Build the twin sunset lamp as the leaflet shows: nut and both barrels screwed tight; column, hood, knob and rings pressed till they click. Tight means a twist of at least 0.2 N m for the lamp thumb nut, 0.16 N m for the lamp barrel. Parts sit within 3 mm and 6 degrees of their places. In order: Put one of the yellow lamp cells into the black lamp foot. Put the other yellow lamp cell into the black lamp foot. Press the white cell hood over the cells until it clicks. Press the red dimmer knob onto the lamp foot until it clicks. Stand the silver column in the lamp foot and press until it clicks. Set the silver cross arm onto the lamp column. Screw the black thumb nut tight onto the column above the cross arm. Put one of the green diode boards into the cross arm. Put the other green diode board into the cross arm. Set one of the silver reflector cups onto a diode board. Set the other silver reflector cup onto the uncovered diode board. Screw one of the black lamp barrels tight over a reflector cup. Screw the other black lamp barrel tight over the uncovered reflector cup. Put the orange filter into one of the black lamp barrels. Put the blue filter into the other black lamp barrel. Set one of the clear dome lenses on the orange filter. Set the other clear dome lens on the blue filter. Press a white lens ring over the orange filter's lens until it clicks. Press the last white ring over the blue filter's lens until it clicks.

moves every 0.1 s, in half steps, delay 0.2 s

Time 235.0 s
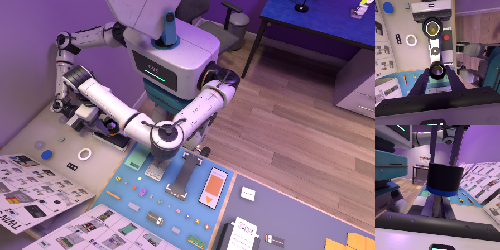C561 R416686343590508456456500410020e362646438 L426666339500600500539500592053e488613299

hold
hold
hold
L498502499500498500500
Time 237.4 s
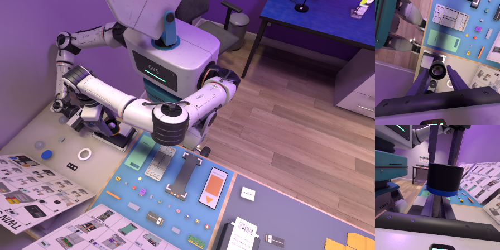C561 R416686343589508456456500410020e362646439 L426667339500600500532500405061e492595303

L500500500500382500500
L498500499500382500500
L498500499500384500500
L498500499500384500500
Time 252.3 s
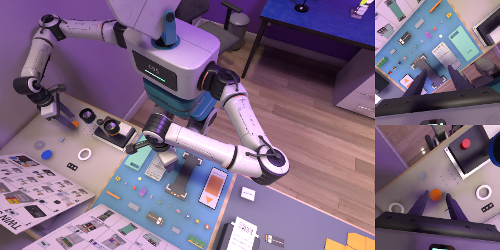C561 R361699361502600500539500408057e359624436 L483673304499600500447499585072e555618285

R499506502
hold
hold
hold
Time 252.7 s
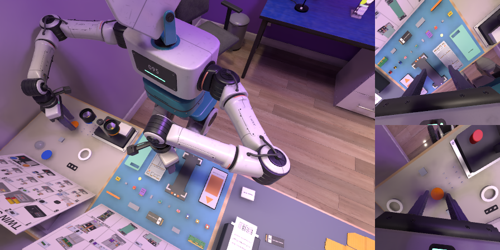C561 R361702362500600500540500409060e359625436 L483673304500600500447500585072e555618285

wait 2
R500512500
R498522499
R498518499
R501508498
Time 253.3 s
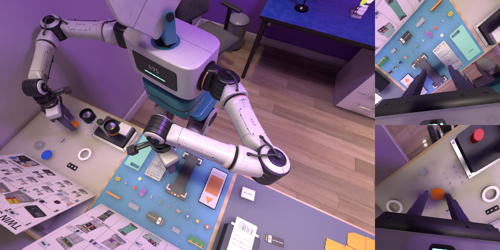C561 R360704362500600500540500408060e359625436 L483673304500600500447500585072e555618285

hold
hold
R500500500500500500481
hold
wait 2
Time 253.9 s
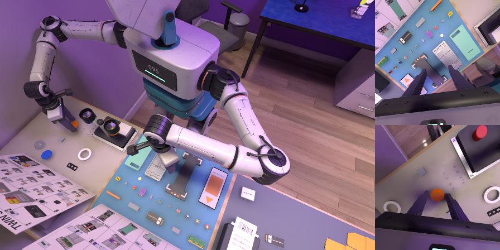C561 R361705361500600500540500408060e359626435 L483673304500600500447500585072e555618285

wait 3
R500500500500500500496
hold
hold
R501478498
R505454496
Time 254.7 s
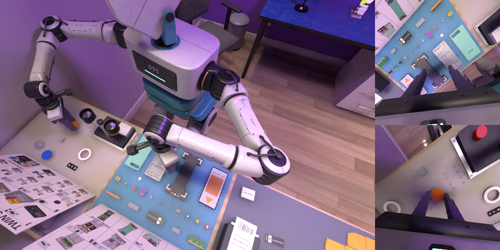C561 R361705361500600500540500408044e359626435 L483673304500600500447500585072e555618285

R513432489
R521420481e500466482
R527410473e500462473
R530408473
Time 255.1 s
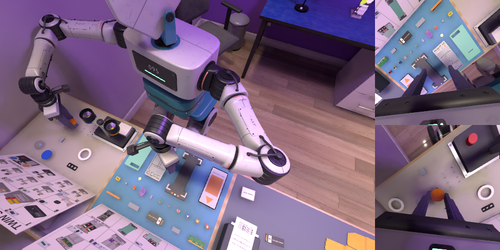C561 R362694360500600500540500408044e359621434 L483673304500600500447500585072e555618285

R530408473
R530408473
R536412469
R545420465
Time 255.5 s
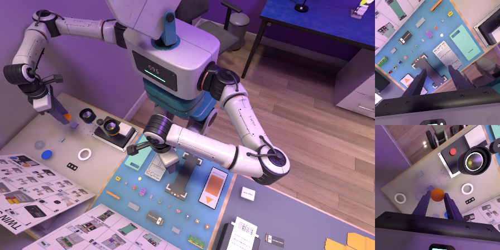C561 R369674354500600500540500408044e360614427 L483673304500600500447500585072e555618285

R560440459
R573462454e515468440
R585476456e519468442
R593482464
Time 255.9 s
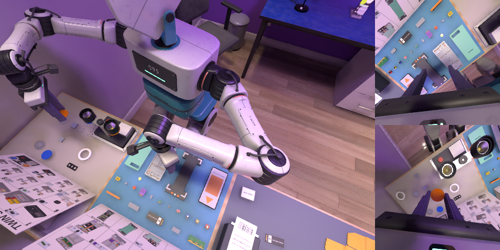C561 R380658346500600500540500408044e362606415 L483673304500600500447500585072e555618285

R598488476
R600494484
R599502490
R597506496
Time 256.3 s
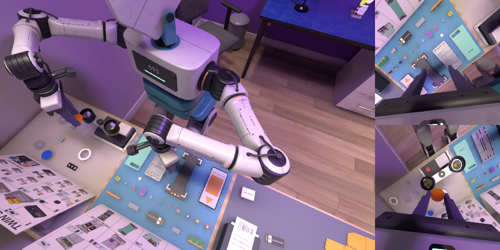C561 R404655339499600500540501408044e367601403 L483673304500600500447500585072e555618285

R588510500
R574514500e522486466
R546520501
R520522501
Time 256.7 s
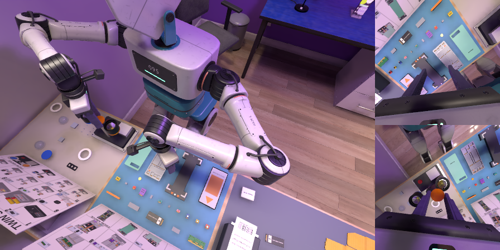C561 R421657339499600500540500408044e373598393 L483673304500600500447500585072e555618285

R504516500
hold
hold
hold
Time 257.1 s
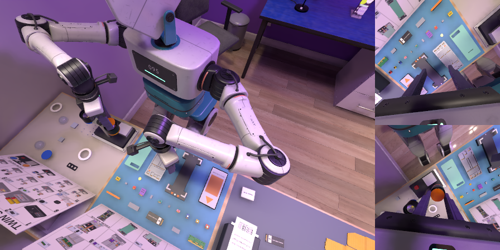C561 R426660339500600500540500408044e373599392 L483673304500600500447500585072e555618285

R500500500
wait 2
R499506497
R500512496
R499512497
R500508500
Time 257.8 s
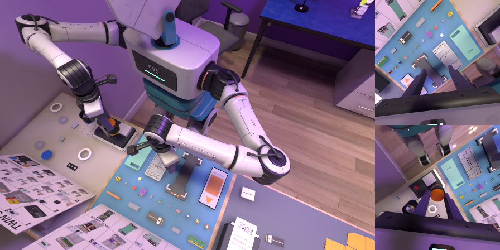C561 R426662338500600500540500408044e373600392 L483673304500600500447500585072e555618285

R500506500
R500504500500500500510
R500500500500500500503
R500500500
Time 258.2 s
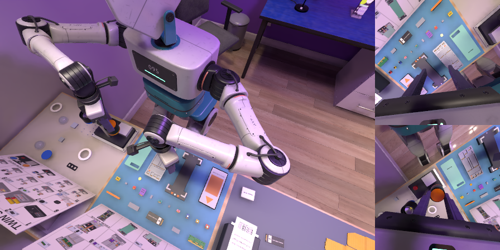C561 R426663338500600500540500408044e373600392 L483673304500600500447500585072e555618285

R499500502
R498500504
R498500504
R498500504
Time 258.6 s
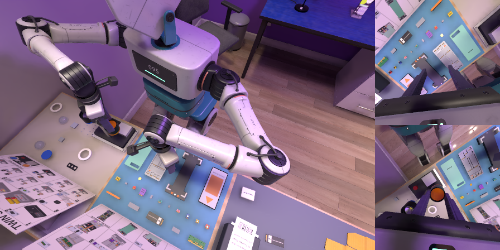C561 R425663339500600500540500408047e373600392 L483673304500600500447500585072e555618285

hold
hold
hold
R486484497500502500503
R467468494500508500508
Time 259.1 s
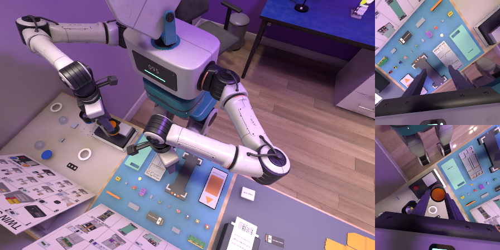C561 R425663339500600500540500408047e372600392 L483673304500600500447500585072e555618285

R444460491500526500500
R426462487500546500512
R421472484500560500500
R421484484500566500500
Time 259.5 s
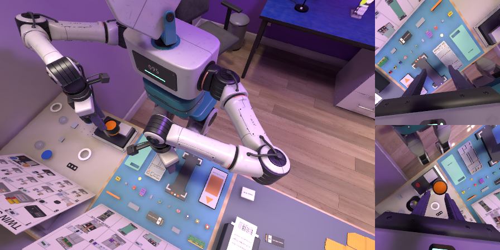C561 R414655337500600500522500402059e370599397 L483673304500600500447500585072e555618285

R422504485499568502500e492498520
R422522485499570502500e491504518
R424538486499570502500e491512513
R424548486500568500500
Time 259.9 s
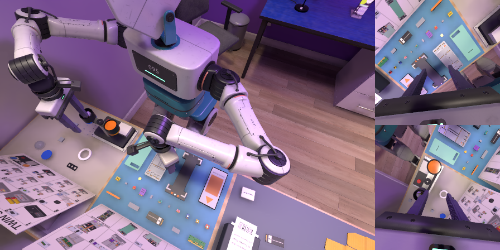C561 R399654334500600500477500403059e368599402 L483673304500600500447500585072e555618285

R425550484500568500500
R424550486499568502500
R426552487499568502500
R426552487499568502500
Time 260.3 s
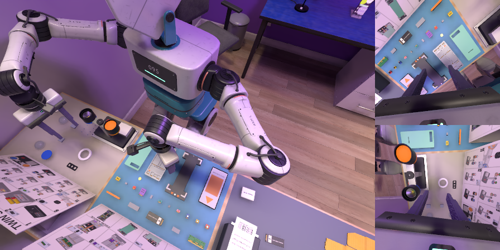C561 R382665330501600500431501428059e366604403 L483673304500600500447500585072e555618285

R427554485499568502500
R430554484499570502500
R429554486499570502500e501520480
R429556486499568502500e504520479
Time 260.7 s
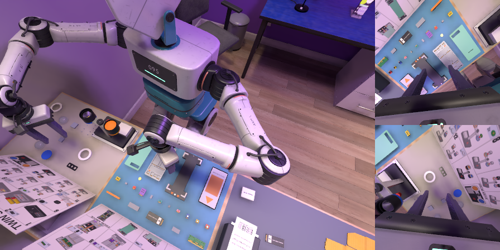C561 R364678326500600500402500479059e365609401 L483673304500600500447500585072e555618285

R430558487499568502500
R433560486499564502500
R439560487499550502500
R451558490499532502500
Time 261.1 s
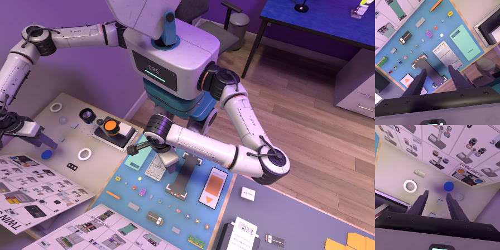C561 R351689324500600501403500525059e367615396 L483673304500600500447500585072e555618285

R472548493499516502500
R489534495
R496518498
hold
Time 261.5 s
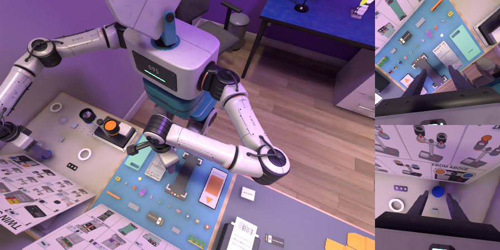C561 R342701322500600501411500545059e369622391 L483673304500600500447500585072e555618285

hold
hold
hold
R500512500
R502524501
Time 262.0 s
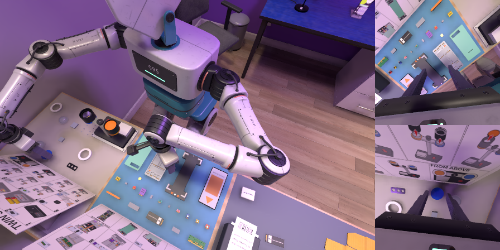C561 R342702322500600500410500545059e368622391 L483673304500600500447500585072e555618285

R502520501
hold
R501500498
R501500498498500499482
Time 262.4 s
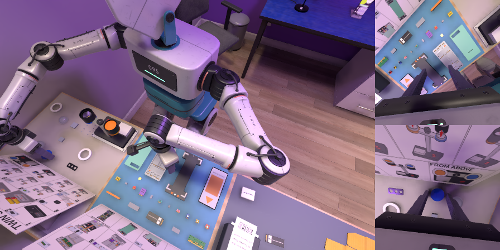C561 R342705322500600500410500544059e368624391 L483673304500600500447500585072e555618285

hold
R499500502500500500500
hold
R500500500
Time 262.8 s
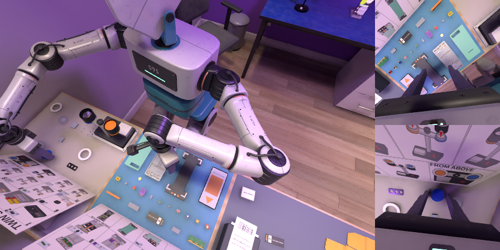C561 R342705322500600500410500544045e368624391 L483673304500600500447500585072e555618285

hold
R500500500500500500495
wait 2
R504476502
R511450505
R527428514
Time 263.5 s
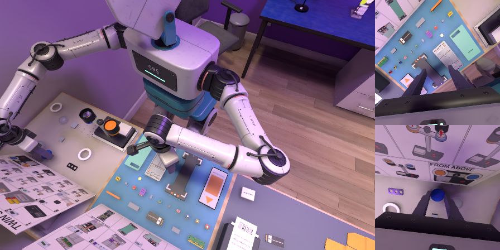C561 R342704322500600500410500544044e368623392 L483673304500600500447500585072e555618285

R543418522
R551412528
R556412531
R560414531e497450537
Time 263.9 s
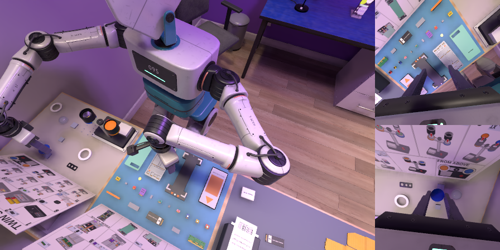C561 R350686326499600499410499544044e365613400 L483673304500600500447500585072e555618285

R560414531
R564416533
R568422535
R576436539
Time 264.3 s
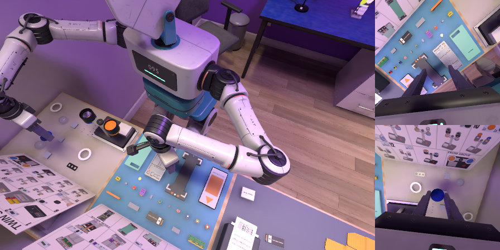C561 R363668333499600499410500544044e364603409 L483673304500600500447500585072e555618285

R585452544
R592472549
R593486550e504480527
R589500546
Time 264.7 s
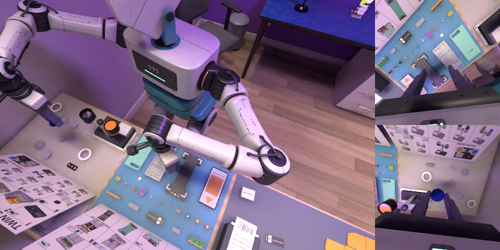C561 R381657343499600499410499544044e365598416 L483673304500600500447500585072e555618285

R578508540
R552516527
R525522513
R510518503 L500500500
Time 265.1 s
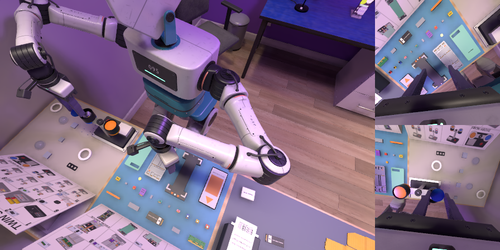C561 R396657351499600499410499544044e365596420 L483673304500600500447500585072e555618285

hold
R500500500
hold
hold
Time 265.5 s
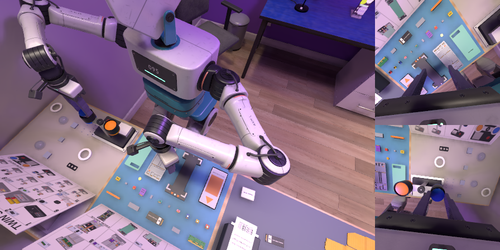C561 R398660352500600500410500544044e365597420 L483673304500600500447500585072e555618285

R501506498
R504512497
R503512499
R501508498
R500506500
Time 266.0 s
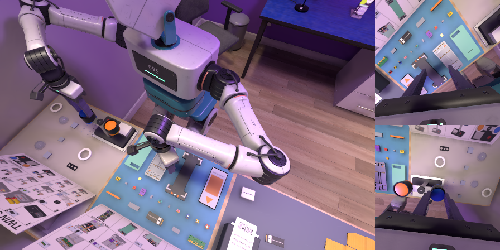C561 R398662352500600500410500544044e365597419 L483673304500600500447500585072e555618285

R500504500500500500510
R500502500500500500503
hold
R497500501
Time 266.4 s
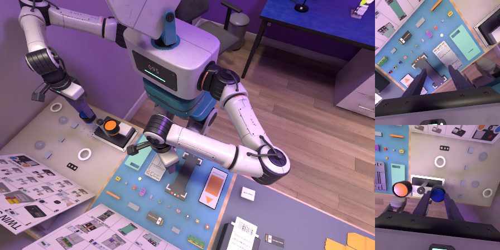C561 R398663352500600500410500544054e364598419 L483673304500600500447500585072e555618285

hold
R496500503
R495500502
hold
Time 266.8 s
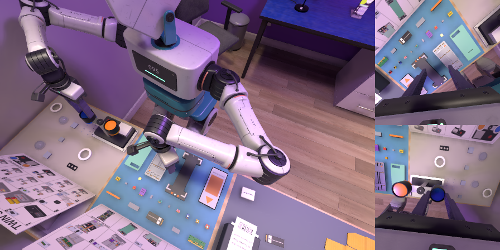C561 R397663352500600500410500544047e364598419 L483673304500600500447500585072e555618285

hold
hold
R494476499
R479456496500498500509
R448464487500496500500
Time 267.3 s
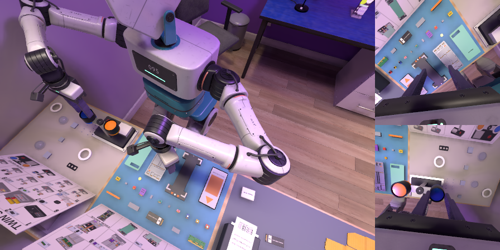C561 R397662352500600500410500544047e364597420 L483673304500600500447500585072e555618285

R417484478500494500512
R400510476500494500500
R400532476500494500500e494518495
R405548476500492500500
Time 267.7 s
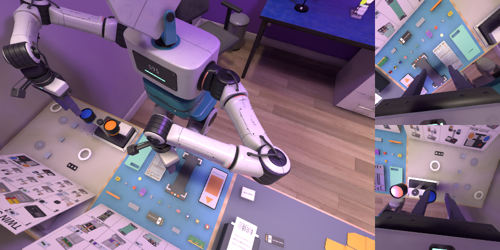C561 R381657348500600500409501541059e364599420 L483673304500600500447500585072e555618285

R408558477499492502500
R410564478498494504500
R411566477499494502500
R412566475499492502500
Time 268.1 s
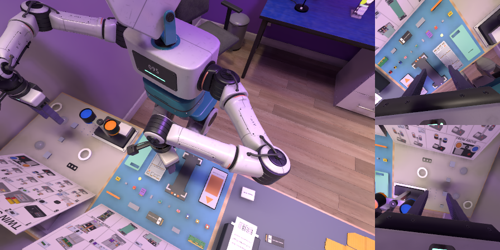C561 R363667343501600500407501537059e362605418 L483673304500600500447500585072e555618285

R411566477499492502500
R413568478499492502500
R417570478498494504500
R428568479498496504500
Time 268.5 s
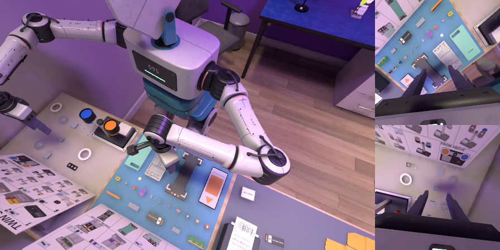C561 R344681338502600500405501532059e362613409 L483673304500600500447500585072e555618285

R439562482498496504500
R463550488
R486538493
R497520496
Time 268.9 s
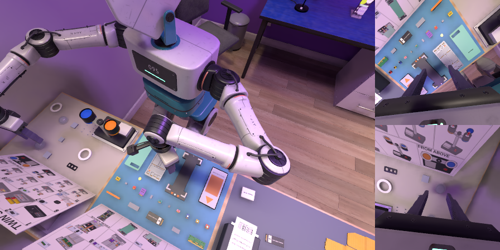C561 R329695334501600500404501528059e364621400 L483673304500600500447500585072e555618285

hold
hold
hold
hold
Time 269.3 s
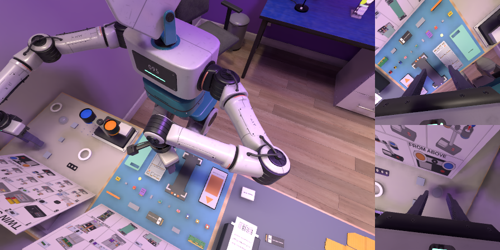C561 R328699334500600500404500528059e364622400 L483673304500600500447500585072e555618285

R500520500
R502538501
R502542501
R500532500
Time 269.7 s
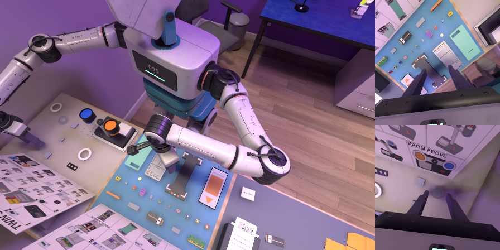C561 R329704334500600500404500528059e364624399 L483673304500600500447500585072e555618285

R500520500
hold
hold
R500502500500500500482
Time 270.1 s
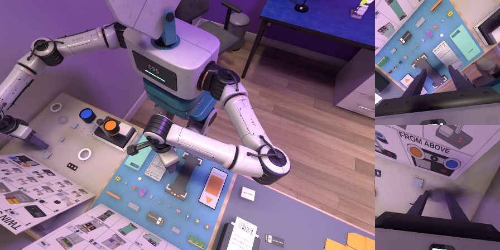C561 R328707334500600500404500528059e365626399 L483673304500600500447500585072e555618285

hold
hold
hold
hold
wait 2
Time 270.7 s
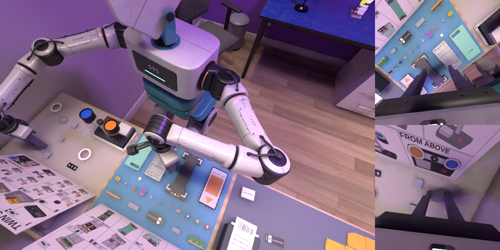C561 R329707334500600499404500528045e364626399 L483673304500600500447500585072e555618285

R500502500501500498495
hold
hold
R504480500
R513458500500500500500
